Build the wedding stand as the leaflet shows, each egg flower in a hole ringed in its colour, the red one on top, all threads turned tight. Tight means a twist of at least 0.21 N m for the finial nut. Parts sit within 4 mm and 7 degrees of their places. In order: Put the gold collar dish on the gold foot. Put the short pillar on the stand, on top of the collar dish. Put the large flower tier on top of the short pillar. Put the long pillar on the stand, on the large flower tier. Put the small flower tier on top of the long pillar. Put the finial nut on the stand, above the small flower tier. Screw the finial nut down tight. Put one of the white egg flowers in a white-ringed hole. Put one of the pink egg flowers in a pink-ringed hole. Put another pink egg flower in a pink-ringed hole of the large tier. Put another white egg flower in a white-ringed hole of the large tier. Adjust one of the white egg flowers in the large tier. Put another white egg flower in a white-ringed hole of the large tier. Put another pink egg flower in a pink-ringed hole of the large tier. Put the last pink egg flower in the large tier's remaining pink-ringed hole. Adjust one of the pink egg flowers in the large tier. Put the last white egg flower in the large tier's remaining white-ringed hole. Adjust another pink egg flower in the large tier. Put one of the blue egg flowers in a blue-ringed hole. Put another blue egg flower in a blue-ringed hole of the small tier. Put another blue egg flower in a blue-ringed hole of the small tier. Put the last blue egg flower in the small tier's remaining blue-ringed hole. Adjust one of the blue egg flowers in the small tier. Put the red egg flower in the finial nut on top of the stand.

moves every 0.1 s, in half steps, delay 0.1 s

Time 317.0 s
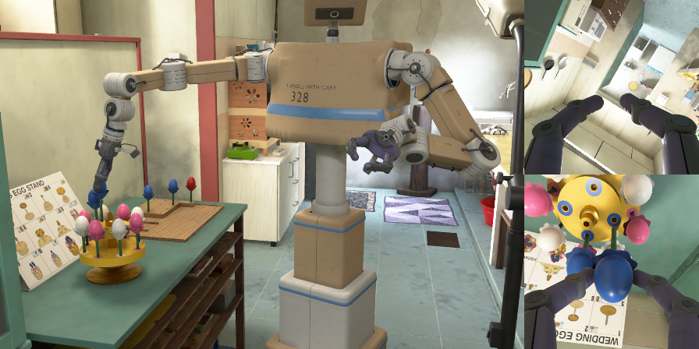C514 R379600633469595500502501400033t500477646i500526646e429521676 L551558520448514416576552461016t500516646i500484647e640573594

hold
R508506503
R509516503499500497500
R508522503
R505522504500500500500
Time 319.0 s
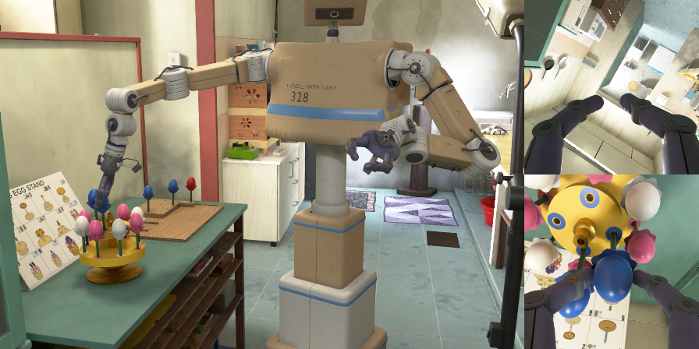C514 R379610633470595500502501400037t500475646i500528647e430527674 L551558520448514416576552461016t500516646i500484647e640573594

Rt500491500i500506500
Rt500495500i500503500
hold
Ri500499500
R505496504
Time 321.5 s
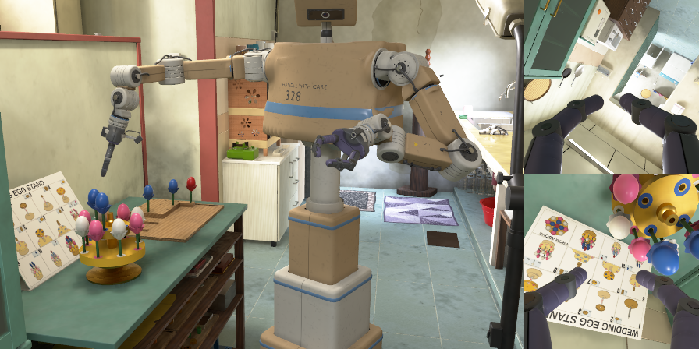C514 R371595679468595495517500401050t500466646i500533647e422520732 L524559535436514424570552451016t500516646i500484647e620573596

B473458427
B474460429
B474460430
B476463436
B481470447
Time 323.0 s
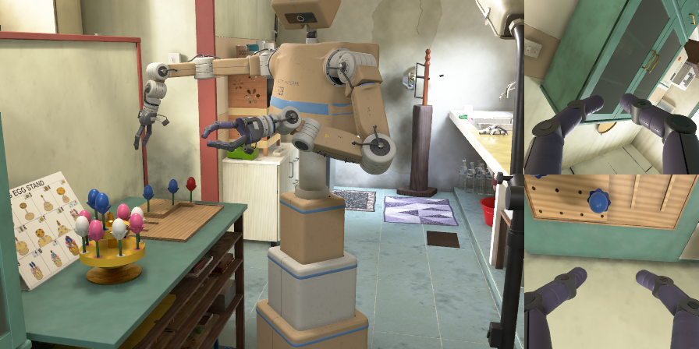C514 R376595782468595506479500402050t500466646i500533647e441520807 L465558592413514453547552429016t500516646i500484647e579573611

R507520504
R509548510499502502500
R513578517501506503500
R516600520501506503500
R518608521501506503500
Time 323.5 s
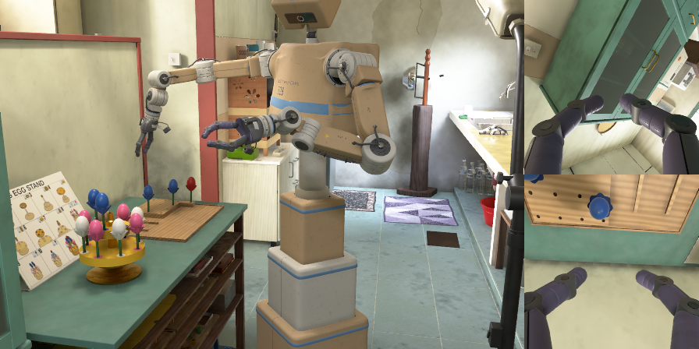C514 R377608784468594508477500403050t500466646i500533647e442528808 L465558592413514453547552429016t500516646i500484647e579573611

R516598520501506503500
R514576515
R511552510499502502500
R507524504
hold
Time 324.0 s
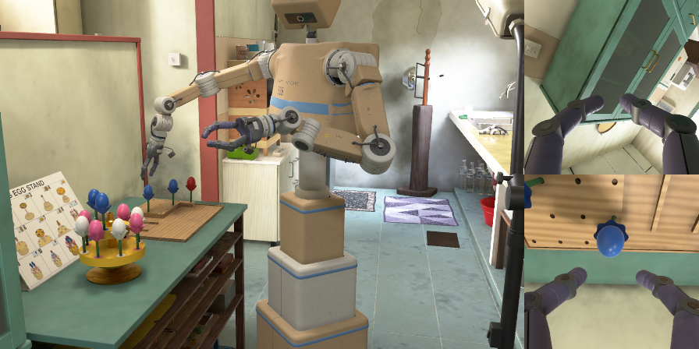C514 R380630789467594510473501404050t500466646i500533647e444537807 L465558592413514453547552429016t500516646i500484647e579573611

R504498501499500502500
hold
hold
R503516499
R502536501
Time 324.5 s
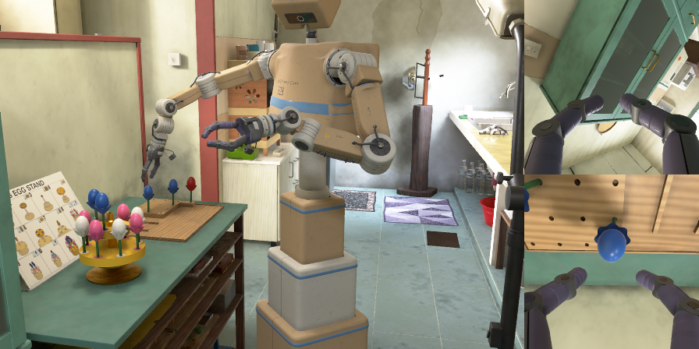C514 R380631789466594509473500404050t500466646i500533647e444538807 L465558592413514453547552429016t500516646i500484647e579573611

R504544501
R504544499
R504540501
R502530501
R503514499
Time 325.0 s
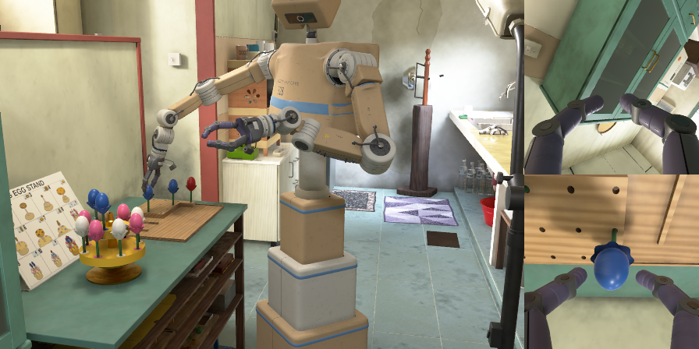C514 R380643789467594510473500404050t500466646i500533647e445545800 L465558592413514453547552429016t500516646i500484647e579573611

R504504499
R504498501
hold
Rt500506500i500494500
Rt500512500i500488500
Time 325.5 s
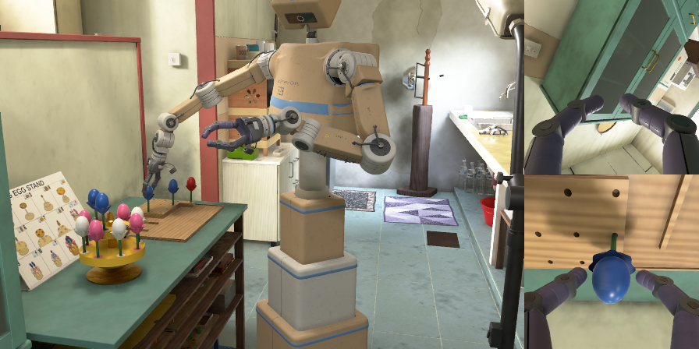C514 R380645789467594509473500404048t500467646i500532647e445546800 L465558592413514453547552429016t500516646i500484647e579573611

Rt500512500i500488500
Rt500502500i500498500
Rt500503498i500494498
Rt500505498i500491497
R504492501t500507498i500490497
R504470501i500491498
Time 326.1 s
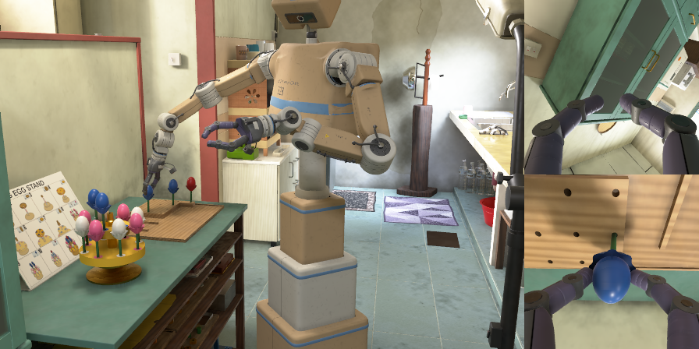C514 R380645789467594509473500404034t500475646i500525646e445546800 L465558592413514453547552429016t500516646i500484647e579573611

R504444501500498500500
R504418499500482500500e492446544
R503402497501464498500
R501398479503454497500
R498398455503446497500
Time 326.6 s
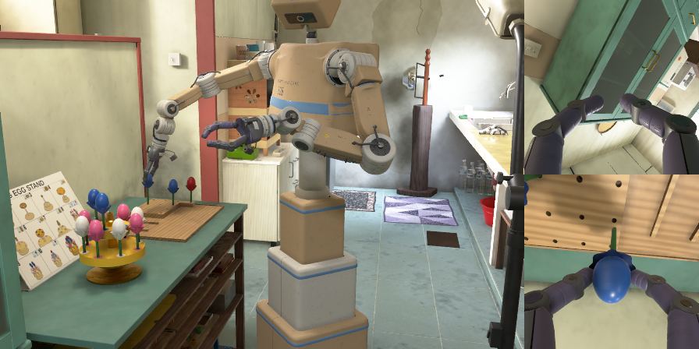C514 R380626788465594504490501401034t500475646i500525647e445532812 L465558592413513453547552429016t500516646i500484647e579573611

R497404429503444497500
R494412411503444497500
R494416401501442496500
R495418403501444496500
R496430418503452499500
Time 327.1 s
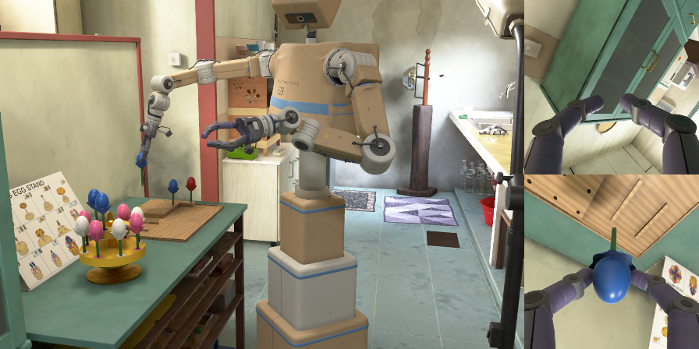C514 R378603766470595489541503409034t500475646i500525647e440521805 L465558592413514453547552429016t500516646i500484647e579573611

R496440431503460499500
R498456451501472498500
R500470468500482500500
R503484486500490500500
hold
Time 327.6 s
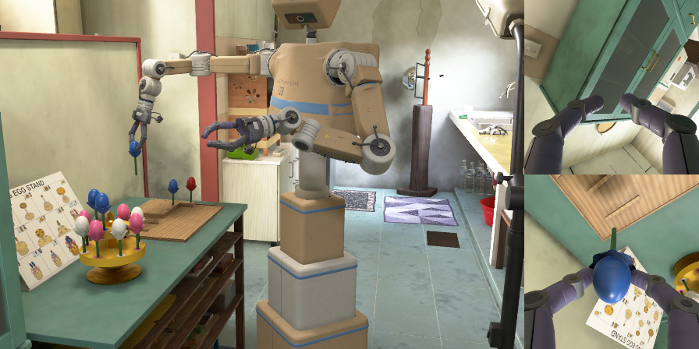C514 R377591752474595482566503425034t500475646i500525647e438515796 L465559591413514453547552429016t500516646i500484647e579573611

hold
hold
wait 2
R503498503
hold
hold
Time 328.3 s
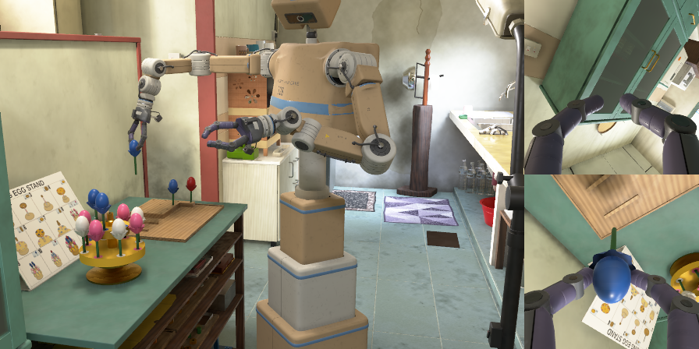C514 R377591752475595482566503425034t500475646i500525647e438515796 L465558592413514453547552429016t500516646i500484647e579573611

R504498501
hold
B500500501
B503506509
B508518524
B513530540
B517539554
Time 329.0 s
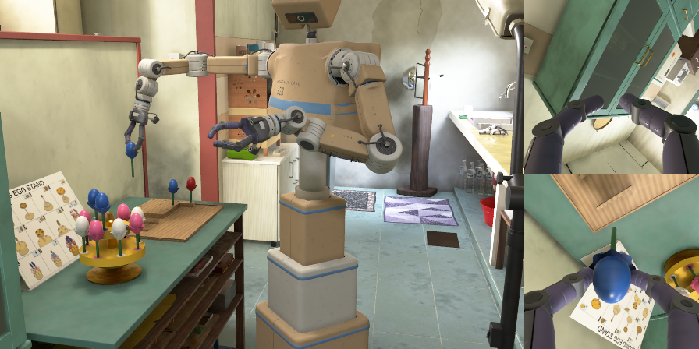C514 R376591734476595480571503429034t500475646i500525647e433515780 L474558580416513447552552432016t500516646i500484647e587572606

B520546563
B520547564
B519545562
B517540556
B514531543
